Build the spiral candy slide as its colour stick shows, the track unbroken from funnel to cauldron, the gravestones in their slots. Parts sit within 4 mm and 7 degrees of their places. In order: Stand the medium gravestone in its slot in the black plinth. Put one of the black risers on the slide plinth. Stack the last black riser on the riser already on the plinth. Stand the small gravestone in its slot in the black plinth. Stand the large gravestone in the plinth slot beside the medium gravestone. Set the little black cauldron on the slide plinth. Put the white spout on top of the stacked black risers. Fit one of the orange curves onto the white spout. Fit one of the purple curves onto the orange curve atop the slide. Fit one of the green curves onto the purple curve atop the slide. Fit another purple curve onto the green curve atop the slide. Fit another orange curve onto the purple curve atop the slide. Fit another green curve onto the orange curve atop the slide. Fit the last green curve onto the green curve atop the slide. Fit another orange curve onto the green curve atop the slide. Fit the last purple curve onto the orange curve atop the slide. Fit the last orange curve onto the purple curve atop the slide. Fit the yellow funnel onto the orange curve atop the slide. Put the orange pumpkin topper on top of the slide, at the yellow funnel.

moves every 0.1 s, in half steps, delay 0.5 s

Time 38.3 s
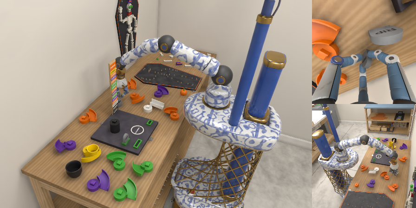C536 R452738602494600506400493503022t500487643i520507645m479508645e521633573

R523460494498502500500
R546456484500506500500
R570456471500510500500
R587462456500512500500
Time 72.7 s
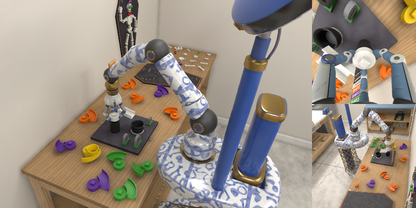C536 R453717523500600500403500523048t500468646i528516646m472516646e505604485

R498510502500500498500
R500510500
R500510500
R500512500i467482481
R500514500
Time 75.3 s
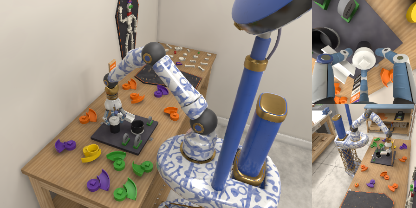C536 R453723523501600499403501523074t500455646i539523646m461522647e502607486

R575464531502508500500
R590480538504508499500
R601494543504510499500
R606504544504512499500
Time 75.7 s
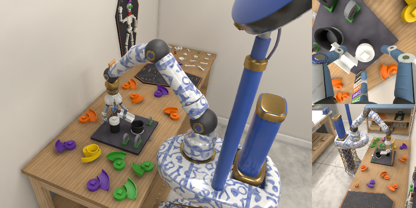C536 R455713524501600500403501524092t500446646i547527646m453527646e508601484

R606514544504512499500
R606520544504512499500
R605526542502512500500
R606530544504512499500
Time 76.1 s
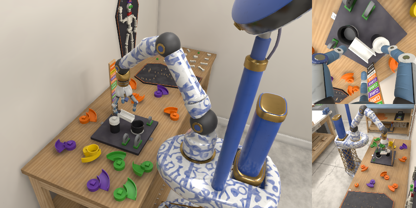C536 R472706531500600503405500530092t500446646i547527646m453527646e519594483

R604532544504510499500
R603536542504510499500
R601540543504512501500
R599540541504512501500
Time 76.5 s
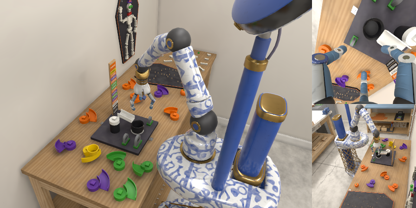C536 R496709541500600505408498539093t500446646i547527646m453527646e527592487

R592540536504510499500
R579540532504508499500
R553532523
R528522511502502500500
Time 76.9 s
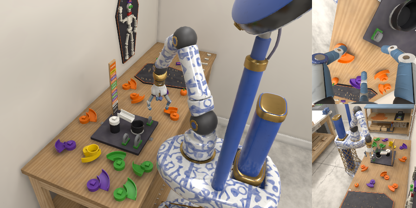C536 R519717551501600507411497546093t500446646i547527646m453527646e534594495

R511516504502502500500
R502512502
hold
hold
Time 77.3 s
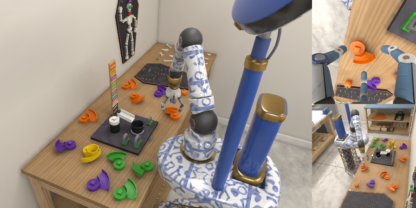C536 R538726558500600510415495552093t500446646i547527646m453527646e541599504

hold
R500508500t500503500i497499500m503498500
R502516500t500506500i495497500m505497500
R502526502
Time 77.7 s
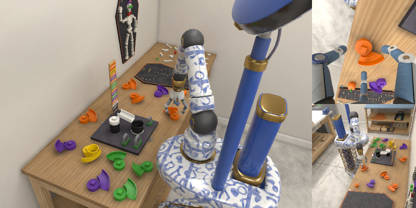C536 R541730559501599510415495553093t500446646i547527646m453527646e542600506

R502534500502498500500t500505500i495497500m505497500
R500538500t500505500i496498500m504497500
R500536500t500505500i496498500m504497500
R500528500t500505500i496498500m504498500
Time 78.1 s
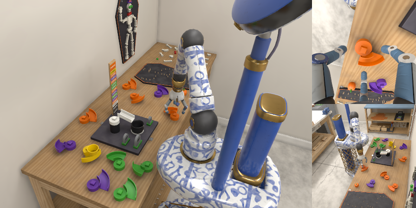C536 R541731559501599510415495553090t500447646i546526646m454527646e542601507

R500520500t500504500i496498500m504498500
R500510500t500504500i496498500m504498500
Rt500504500i496498500m504498500
Rt500504500i496498500m504498500
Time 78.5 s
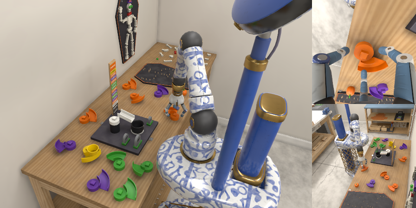C536 R541738559501599511415495552077t500454646i540523646m460523646e541606512

Rt500504500i496498500m504498500
Rt500504500i496497500m504498500
Rt500504500i496497500m504498500
Rt500499500i496498500m500499500
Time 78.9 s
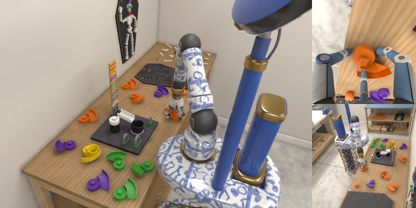C536 R541742559501599511415495552067t500460646i536521646m464521646e541608514

Rt500505499i493496498m507495498
R500498500t500517495i480489492m521488492
R500488500t500527490i469482485m533482484
R500476498t500529488i467481482m534481482
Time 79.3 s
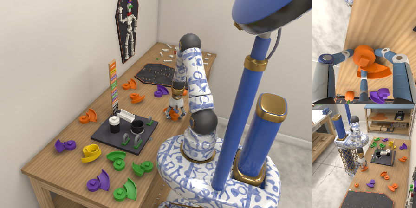C536 R541742559501599511415495552058t500464646i532519646m468519647e541608514

R493462495
R481452493
R456444484t500527489m532480483
R432438474500502500500
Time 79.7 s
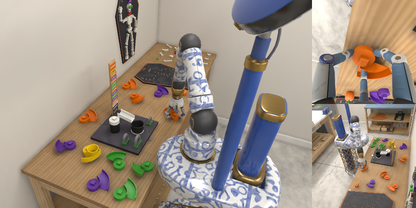C536 R541742559501599511415495552054t500465646i530517646m470518646e541607513

R417440466
R408448462
R403454461498500500500
R401458459
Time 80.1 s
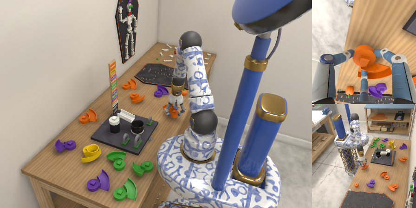C536 R538733558501599511415495552053t500466646i530517646m470518646e539600506

R399462459498502500500
R397466460e460496457
R397470460
R397474458
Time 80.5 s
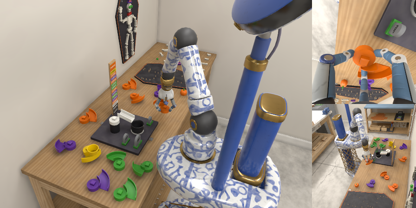C536 R521722552501599512415494553053t500466646i530518646m470518646e532595495

R397476458
R397480460500502500500
R395484458
R397490458
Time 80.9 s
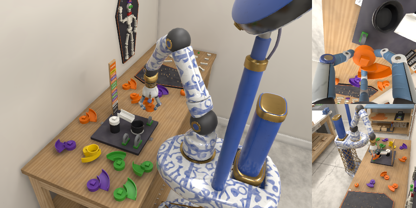C536 R496712542501599511416495554053t500466646i530518646m470518646e521592482

R412498463498500502500
R430506472m532479483
R456512484
R480514491
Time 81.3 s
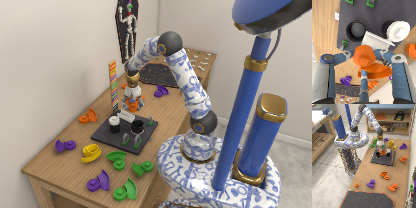C536 R472707532502599511416495555053t500466646i530518646m470518646e512595477

R496512499
R500510500
R500506500
R500502500
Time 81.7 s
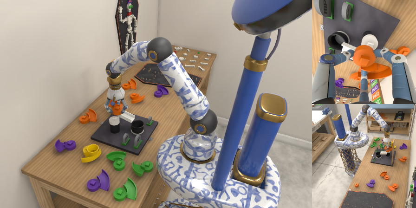C536 R454707525501600510417496555053t500466646i530518646m470518646e505599475

hold
hold
R500504500500502500500
R500508500500504500500
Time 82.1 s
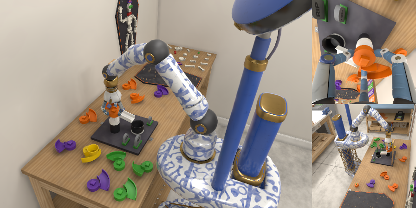C536 R453710524501600510417495555053t500466646i530518646m470518646e503600475

R500512500
R500512498500502500500
R500512498
R500514500
R500514502
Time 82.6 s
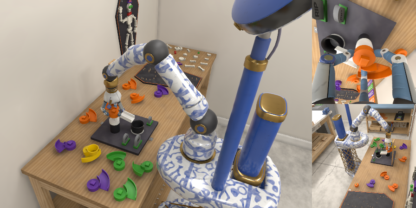C536 R453711524501600510417495556053t500466646i530518646m470518646e503601475

R500514500
R500514500
R500512500i468480483m531479483
R500508500
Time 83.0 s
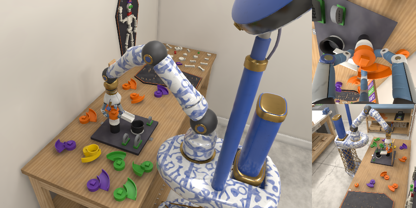C536 R453714524501600510418495557053t500466646i530518646m470518646e502602476

R500504500
hold
hold
Rt500514496i483489494m517488494
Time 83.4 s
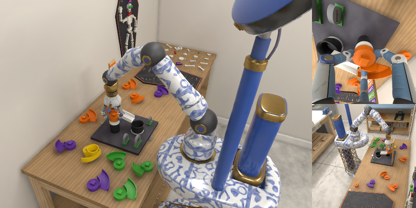C536 R453717524501600510418495557053t500466646i530518646m470518646e500604477

R500500502t500501500i499500500m501500500
Rt500499500i501500500m499500500
R500500500t500499500i501501500m499501500
Rt500499500i501501500m499501500
Rt500498500i501501500m498501500
Rt500491500i508504500m492504500
R500498500t500485500i512507500m487507500
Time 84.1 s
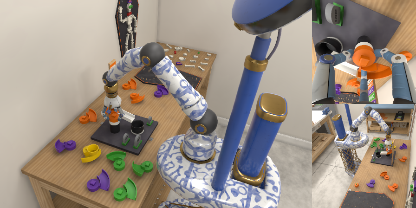C536 R453718524501600510418495557055t500464646i531518646m469518646e500604477

R500488500t500485500i513507500m487507500
R500474500i509505500
R496460499500502500500
R489452494500504500500
R470458483500510502500
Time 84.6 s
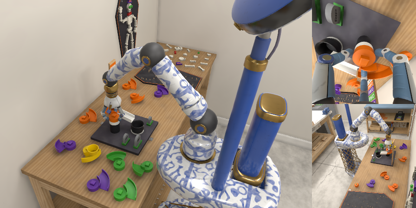C536 R453718524501600510418495557068t500458646i536521646m464521646e500604477

R448468471499518504500
R428484460499526506500
R413500455499530508500
R408514450500532510500
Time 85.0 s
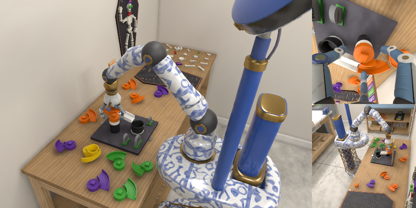C536 R452711524501600510419495558092t500446646i546527646m453527646e503601475

R405524448498532511500
R406532450498532511500
R408538452498532511500
R412544451498530511500
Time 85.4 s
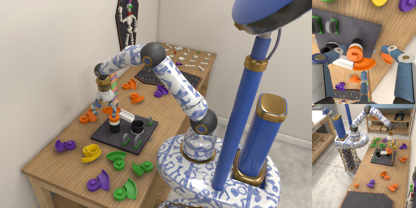C536 R439706517499600509429492570092t500446646i547527646m453527646e497604470

R414550453496530511500
R426552461496526509500
R439552468497520509500
R462542482499512506500
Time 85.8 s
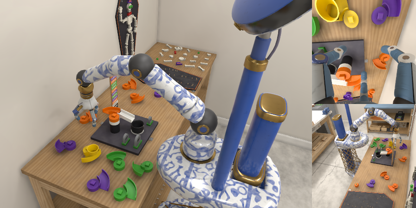C536 R418711506494599509449489585092t500446646i547527646m453527646e486616465

R480532491499506504500
R493522497
R498514500
R500508502
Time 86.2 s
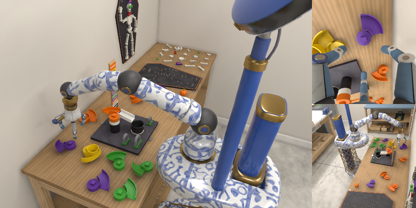C536 R400722496490599508469489594092t500446646i547527646m453527646e477632462

hold
hold
hold
R500508500t500505500i496497500m505497500
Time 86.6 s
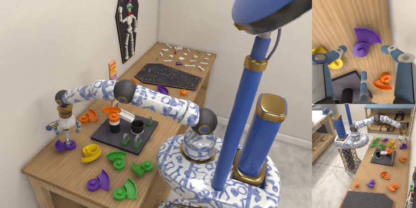C536 R396728494488599508473489596092t500446646i547527646m453527646e475637462

R500518500502500502500
R500528500t500505500i495497500
R502534500t500505500i495498500m505497500
R500540500t500505500i495498500
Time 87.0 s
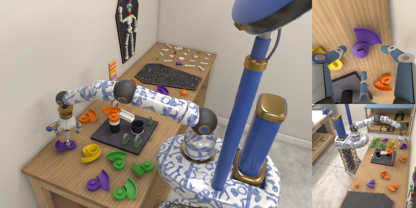C536 R396729495488599508473489596092t500446646i547527646m453527646e475637463

R500540500t500505500i496498500m504497500
R500530500t500505500i496497500m504498500
R500520500t500505500i496497500m504498500
R500510500t500505500i496497500m504498500
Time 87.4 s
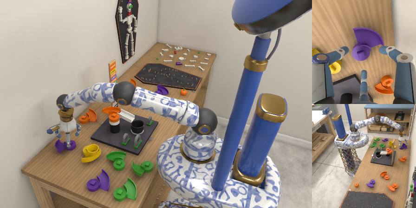C536 R396735495488599509473488596080t500452646i542524646m458524646e474640462

Rt500505500i496498500m504498500
Rt500505500i496498500m504498500
Rt500505500i496498500m504498500
Rt500505500i496498500m504498500
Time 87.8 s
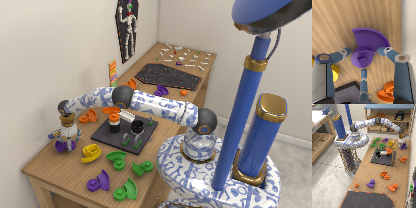C536 R396742495488599509473488596069t500458646i537521647m463521646e473645463

Rt500505500i496498500m504498500
Rt500505498i493496498m507496498
Rt500515494i479488492m520488492
R500498500t500525490i468481484m532481484
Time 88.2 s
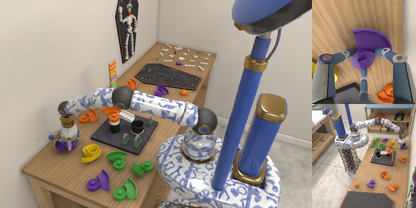C536 R396742494488599509473488596057t500465647i532519647m468519646e473645463

R500488500t500528488i466480481m534480481
R502476502i467481482m534480482
R514464508
R529454515500498500500
R552440527m533480482
R570428536500498500500
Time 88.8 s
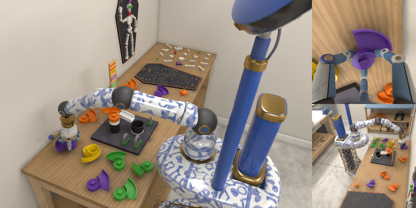C536 R396742495488599509473488596052t500467646i530517646m470518646e473644463

R579424543500496500500
R581428544
R583430544500498498500
R586432545500496498500
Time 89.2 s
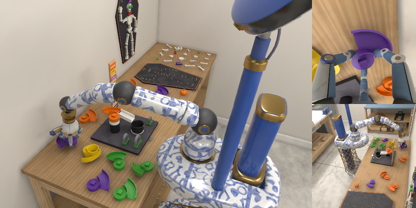C536 R401734497487599509472488595052t500467646i530517646m470518646e477632463

R588436547
R588442547497498496500
R588450547497496496500
R586462547500496498500
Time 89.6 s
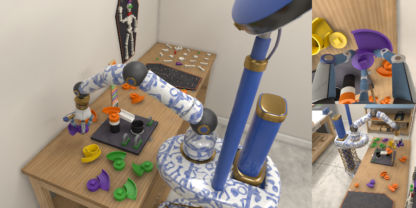C536 R416720505486599509470487595052t500467646i530517646m470518646e486616465

R570482538
R547502526
R527516515500498498500
R514522508
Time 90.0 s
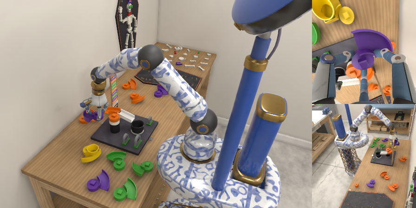C536 R437704516486599508468488594052t500467646i530517646m470518646e504599470

R505520503
R500514500
R500508500
hold
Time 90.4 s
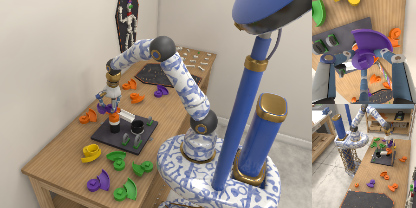C536 R450701523487599508466488593052t500467646i530517646m470518646e509595472

hold
hold
R500502500500502500500
R502506500500506498500
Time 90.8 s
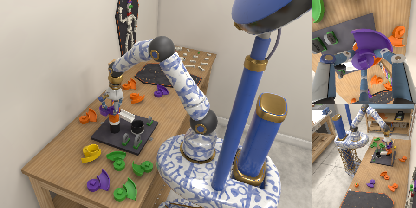C536 R452706524487599507465489593052t500467646i530517646m470518646e508596473

R502510498
R500510498498504498500
R500512500498502498500
R500512500
R500514500
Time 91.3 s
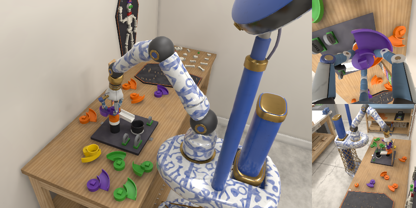C536 R452706524487599507466489594052t500467646i530517646m470518646e508597473

R500514500
R500514500
R500512500
R502508500
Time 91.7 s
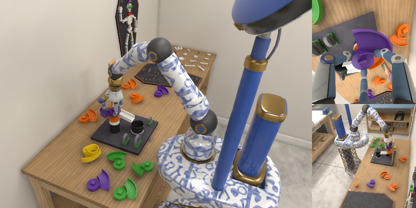C536 R452709523489599507468490594052t500467646i530517646m470518646e506598474

R502504500
hold
hold
R500500500t500514496i482489494m518489494
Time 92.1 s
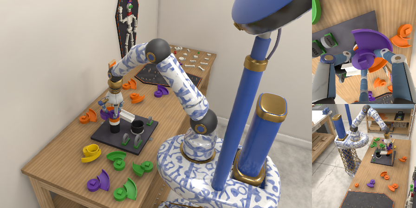C536 R452712523489599507468490594052t500467646i530517646m470518646e505599475

Rt500499500i499500500m501500500
Ri501500500m499500500
R500500500t500499500i501501500m499501500
Rt500499500i501501500m499501500
Rt500498500i501501500m498501500
Rt500490500i507504500m492504500
R500498500t500485500i512507500m488507500
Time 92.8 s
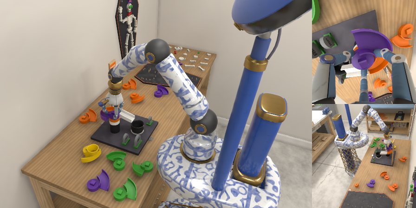C536 R452713523489599507468490594055t500465646i531518646m469518646e505599475

R500486500t500484500i513508500m487507500
R500472500m492505500
R501456496e513484479
R502444487500496498500i502501500
R504444467499490496500
R510454445499484496500m499500500
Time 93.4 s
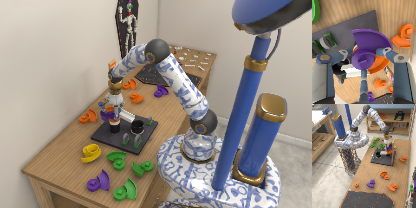C536 R452713523489599507468490594078t500453646i540523646m459524646e505599475

R514470422499476494500i501500500
R517486405498470490500
R518500397498468490500
R519512393498466490500
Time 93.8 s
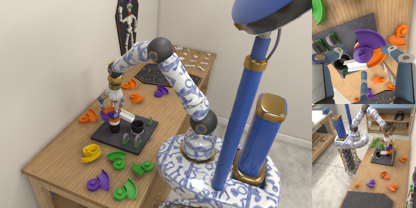C536 R452702521489599506466490594092t500446646i546527646m453527646e510594470

R519520393496466491500
R519526393494466491500
R519530393494466491500
R519532393494466491500
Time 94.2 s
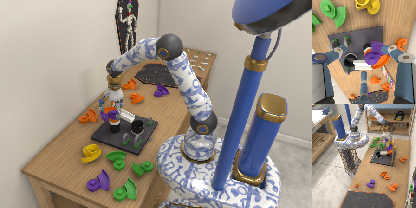C536 R455697506493600505451492587093t500445646i547527646m453527646e515590463

R518536395495468493500
R518538397493468493500
R518540397493468493500
R518542399493468493500
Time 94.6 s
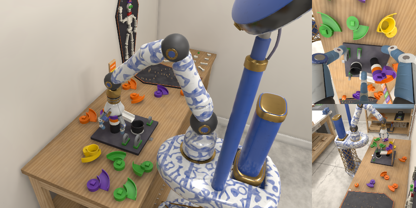C536 R460702479499600501428499569093t500445646i547527646m453527646e519587455

R518546399491468494500
R518546399491468496500
R516546408493472495500
R514544422493476495500
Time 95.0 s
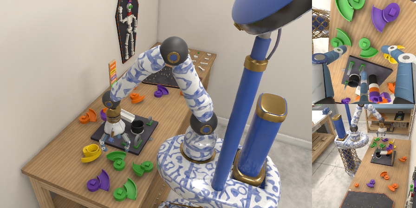C536 R464710455505600498413505548093t500445646i547527646m453527646e516589450

R509534448493484497500
R505522471496490501500
R502514487
R502512498
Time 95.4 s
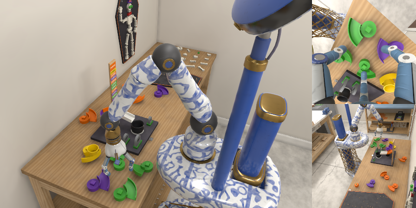C536 R468720432511599495404511525093t500445646i547527646m453527646e508594443

hold
hold
hold
R498508498t500505500i495497500m505497500
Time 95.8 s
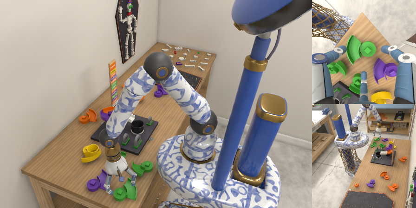C536 R469727422513599493402514514093t500445646i547527646m453527646e504597440

R495518497
R497530496498500500500t500505500
R497540496t500505500i496497500m505497500
R498544498t500505500i496497500
